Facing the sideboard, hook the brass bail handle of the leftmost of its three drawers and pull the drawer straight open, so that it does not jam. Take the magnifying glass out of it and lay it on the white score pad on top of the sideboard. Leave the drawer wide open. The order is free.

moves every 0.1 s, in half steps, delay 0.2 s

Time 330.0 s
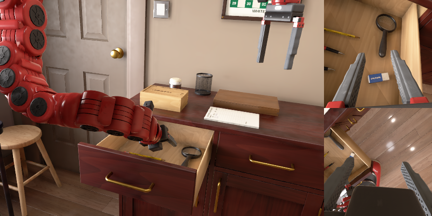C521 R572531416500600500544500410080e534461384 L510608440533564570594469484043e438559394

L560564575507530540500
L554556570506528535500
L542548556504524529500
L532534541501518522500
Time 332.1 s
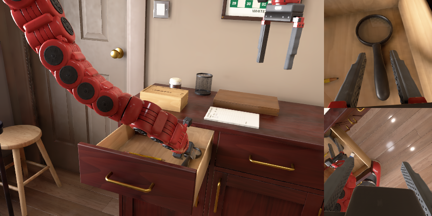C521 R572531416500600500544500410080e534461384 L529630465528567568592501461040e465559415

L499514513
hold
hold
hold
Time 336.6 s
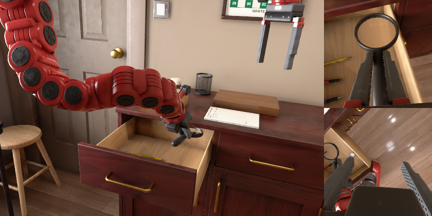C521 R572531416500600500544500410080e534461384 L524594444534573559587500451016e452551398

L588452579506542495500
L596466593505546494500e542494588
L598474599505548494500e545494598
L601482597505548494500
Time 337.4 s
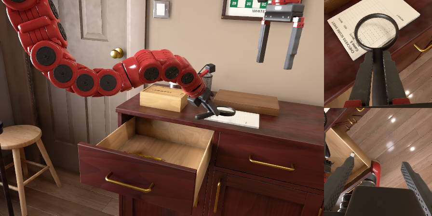C521 R572531416500600500544500410080e534461384 L554584467559568543558501419016e467547423

L585498572499536498500e553458630
L559514546497530500500e536460600
Re503498508 L537514530498520501500e525456571
Re503498508 L523488528499508496500e517448547
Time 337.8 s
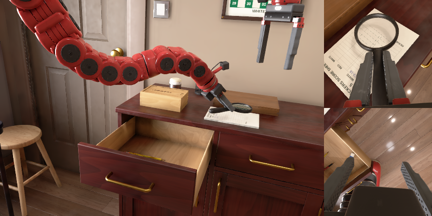C521 R572531416500600500544500410080e534461384 L569585478566569530540502408016e475542443

L515470527e513454525
Le509466513
L501482512
hold
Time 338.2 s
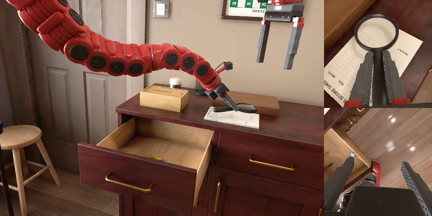C521 R572531416500600500544500410080e534461384 L572584481568568527536501407016e477536449

R496498498 L500494500
hold
hold
R497496500 L497496500
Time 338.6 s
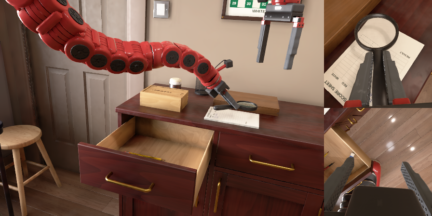C521 R572531416500600500544500410080e534461383 L572583482568568527536501407016e477535449

hold
L498500501499498498500
L502506503
L505516504499496498500e520504493
R496498498 L510526507500494500500e524512489
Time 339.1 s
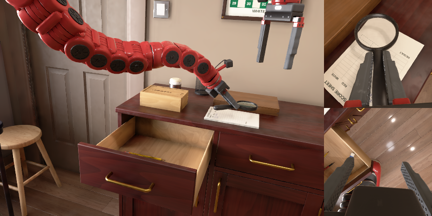C521 R572531416500600500544500410080e534461384 L572583482568568527537500407016e477535449

L512534506500494500500e531514487
L515534507e533508491
L514530505499496498500e528504494
L508524504e521496495
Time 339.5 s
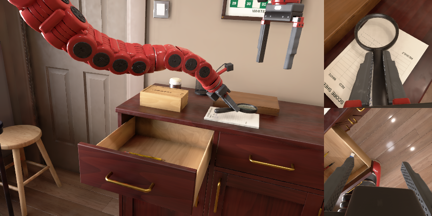C521 R572531416500600500544500410080e534461384 L574588483567568529539500408016e480537447

L503516500e515498497
L498510501e512496499
Le511498502
L498500501
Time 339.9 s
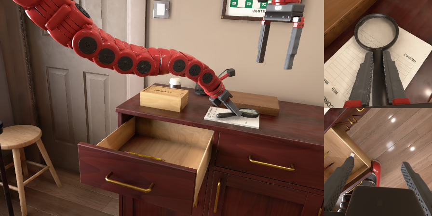C521 R572531416500600500544500410080e534461383 L576592483567568529540499409016e482537447

L499498498
hold
hold
L499498498500500500528
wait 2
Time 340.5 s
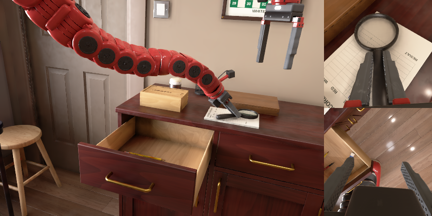C521 R572531416500600500544500410080e534461384 L575593484567568529541500409016e483537447

hold
L498496501
hold
hold
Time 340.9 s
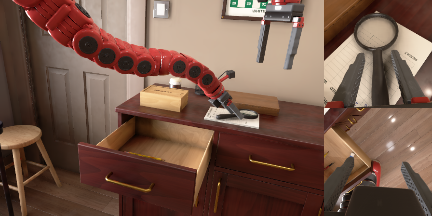C521 R572531416500600500544500410080e534461384 L576593483567568529541500409044e483537447

L494490499
L489480496500498500511
L480464493
L468448487500498500526
L457422482500498500500
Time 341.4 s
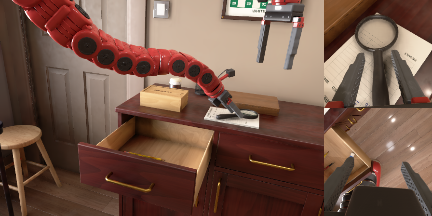C521 R572531416500600500544500410080e534461384 L575591483567568530541500409055e481538447

L449404478500496500500
L445396476
L449400478500496500500
L458418484
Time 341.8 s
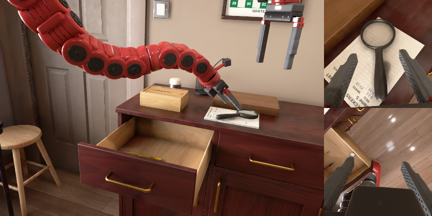C521 R572531416500600500544500410080e534461384 L569580481567568531542500409070e475539447

L469442488
L482464493
hold
hold
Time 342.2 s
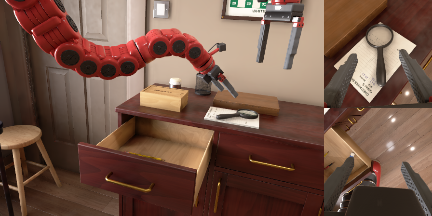C521 R572531416500600500544500410080e534461384 L563568478566567532544500410070e470537449

hold
hold
hold
hold
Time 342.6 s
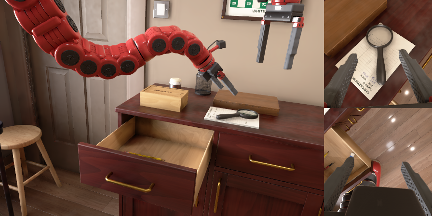C521 R572531416500600500544500410080e534461384 L562567478566568532544500410070e470537449

hold
hold
hold
hold
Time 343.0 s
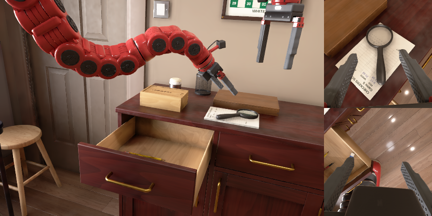C521 R572531416500600500544500410080e534461384 L562567478566568532544500410070e470537449

hold
hold
hold
hold
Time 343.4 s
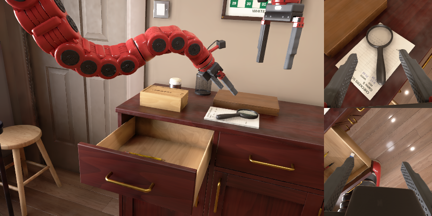C521 R572531416500600500544500410080e534461384 L562567478566568532544500410070e470537449

done
